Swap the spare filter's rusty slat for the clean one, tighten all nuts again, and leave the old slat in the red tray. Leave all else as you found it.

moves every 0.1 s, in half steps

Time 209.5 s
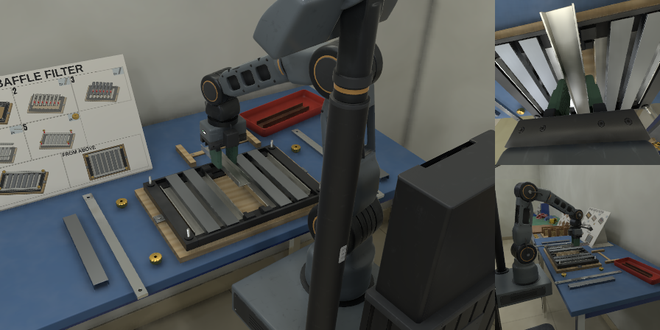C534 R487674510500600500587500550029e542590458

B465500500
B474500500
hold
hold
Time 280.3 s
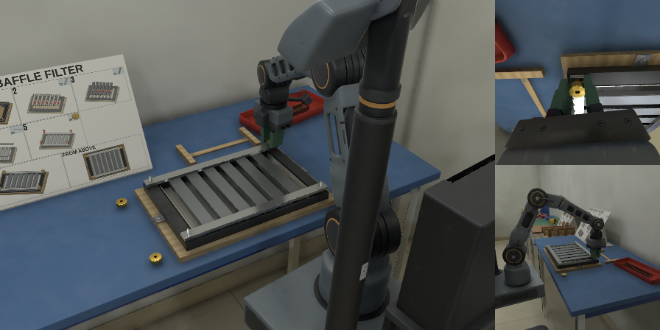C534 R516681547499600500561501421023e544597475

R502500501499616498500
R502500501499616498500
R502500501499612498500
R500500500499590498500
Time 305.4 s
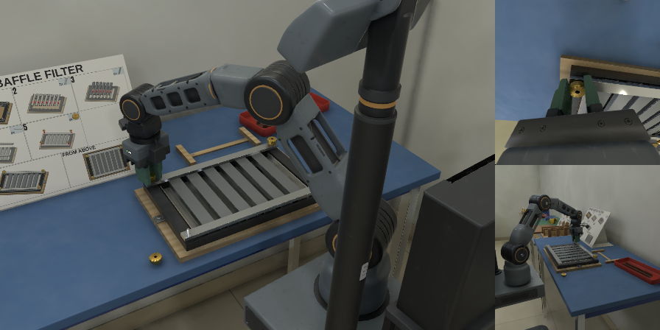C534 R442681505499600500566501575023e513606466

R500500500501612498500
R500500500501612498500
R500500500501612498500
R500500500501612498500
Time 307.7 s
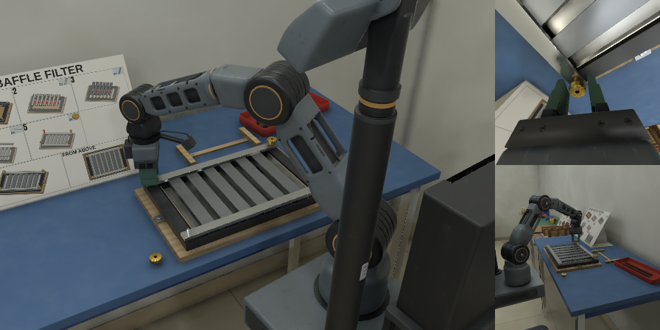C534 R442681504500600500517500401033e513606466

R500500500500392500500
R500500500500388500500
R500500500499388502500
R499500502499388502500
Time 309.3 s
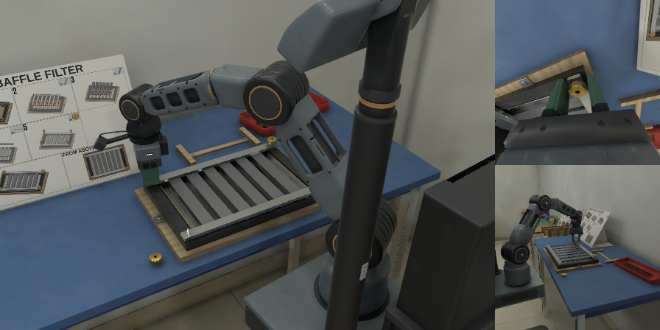C534 R442681504500600500472500596033e513606466

R500500500499388502500
R500500500498388501500
R500500500500390500500
R500500500500390500500
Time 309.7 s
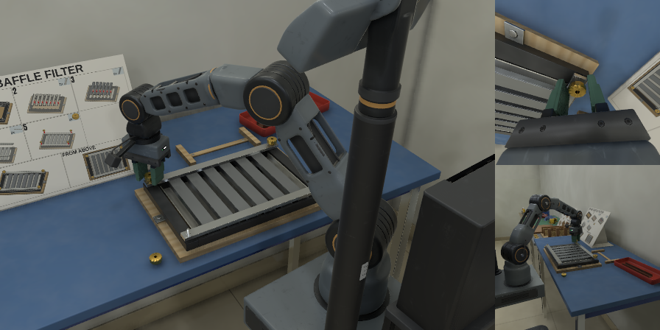C534 R442681505500600500405500533033e513606466

R500498500500388500500
R501500502500388500500
R500500500499388502500
R500500500498396501467
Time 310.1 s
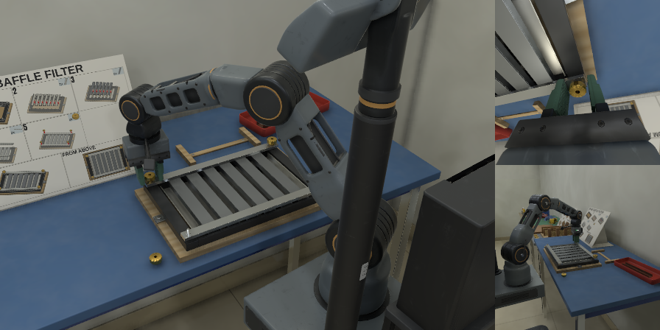C534 R442681505500600500413500450033e513606466

R500500500498436499500
R500500500500478500500
hold
hold
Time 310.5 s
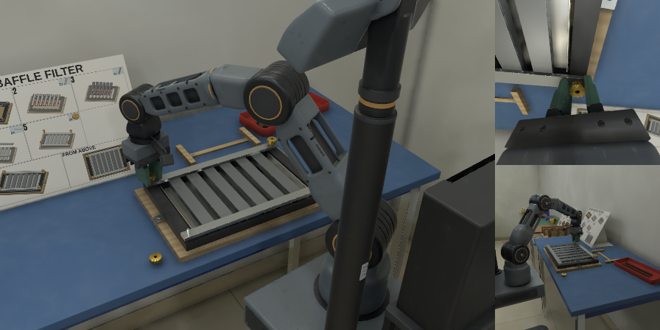C534 R442681505500600500431500428024e513606466

hold
R500500500500508500500
R500500500500548500500
R500500500500590500500
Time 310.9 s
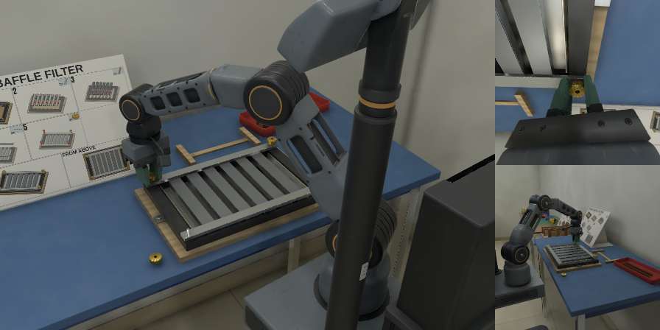C534 R442681505500600500421500439023e513606466

R500500500501608498500
R500500500501610498500
R500500500501610498500
R500500500501612498500
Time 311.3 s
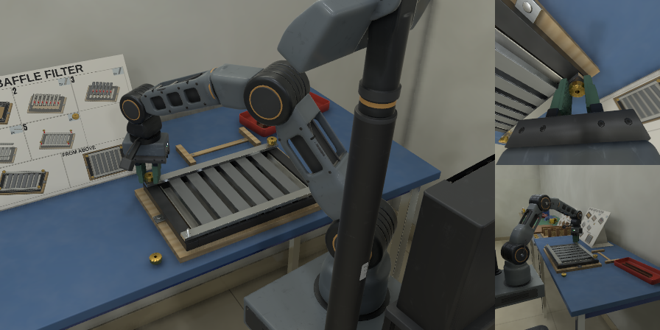C534 R442681505499600500401499517023e513606466

R500500500501612498500
R500500500501612498500
R500500500501612498500
R500500500501610498500
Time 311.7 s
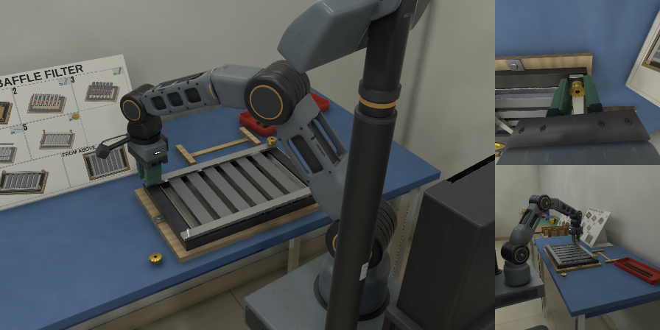C534 R442681505499600500448499585023e513605466

R500500500501610498500
R500500500501612498500
R500500500499612498500
R500500500499612498500
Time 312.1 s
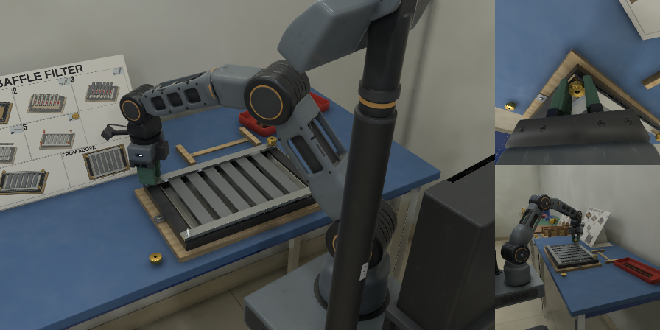C534 R442681504499600500529500596023e513606466

R500500500501612498500
R500500500501612498500
R500500500501612498500
R500500500501612498500
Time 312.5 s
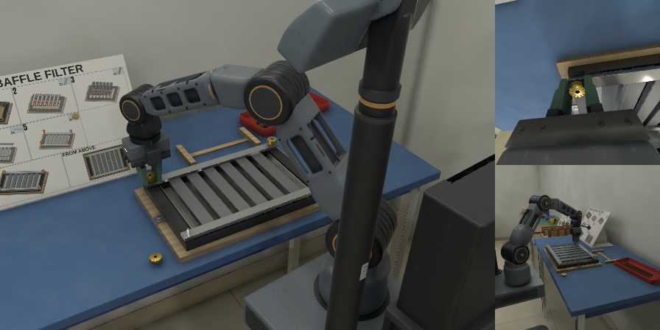C534 R442681504500600500586500551023e513606466

R500500500501612498500
R500500500501610498500
R500500500501610498500
R500500500501612498500
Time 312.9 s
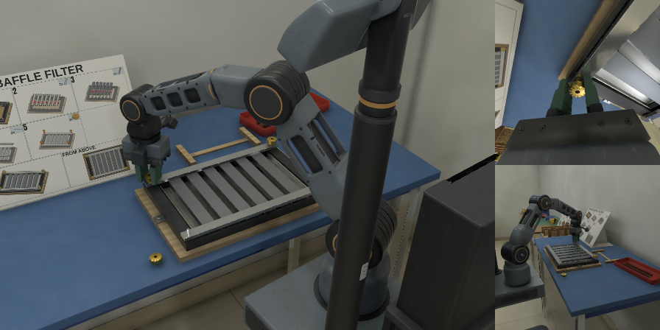C534 R442681504499600500592501460023e513606466

R500500500501612498500
R502500501501612498500
R502500501501612498500
R502500501501604498500
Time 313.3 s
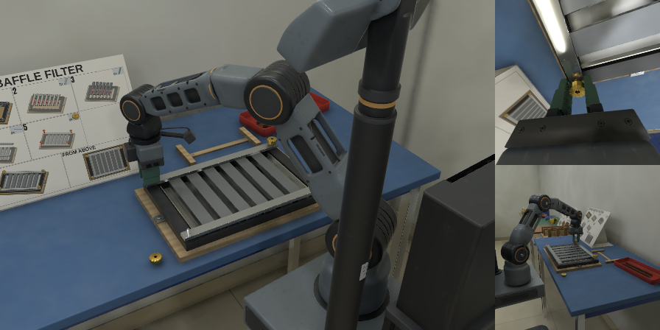C534 R442681504499600500540501408023e513605465

R502500501501564498500
R502500501499522498500
hold
hold
R500500500501500498510
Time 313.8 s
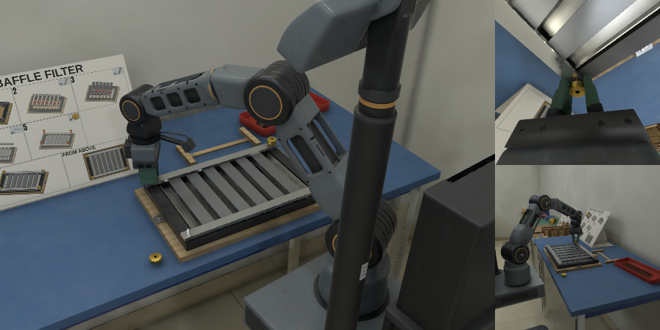C534 R442681505499600500502500400023e513606466

hold
hold
hold
hold
hold
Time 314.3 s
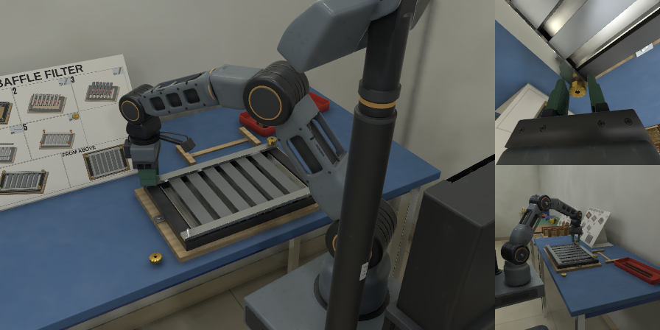C534 R442681505500600500502500400033e513606466

R500500500500474500500
R502500501498428501500
R502500501498396501500
R500498500500386500500
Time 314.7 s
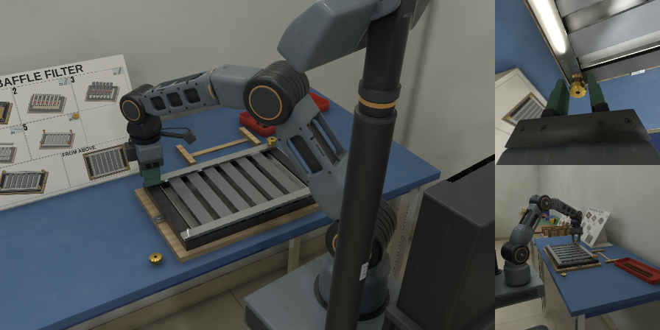C534 R442681505500600500546500411033e513606466

R498498499500384500500
R500500500500384500500
R502502501499386502500
R500500500498386501500
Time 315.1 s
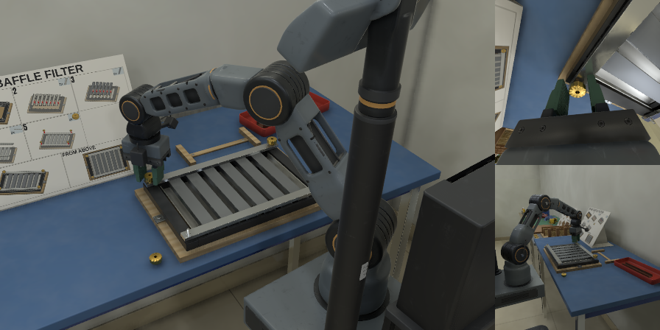C534 R442681505500600500598500479033e513606466

R500500500498384499500
R500500500500384500500
R500500500500384500500
R500498500500386500500
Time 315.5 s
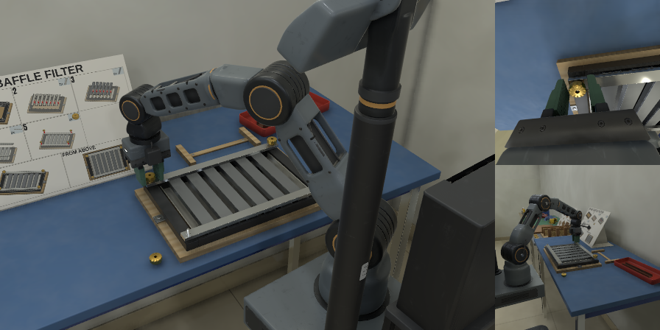C534 R442681504500600500585500553033e513606466

R500500500500386500500
R500500500498384501500
R500500500498384499500
R500500500500386500500
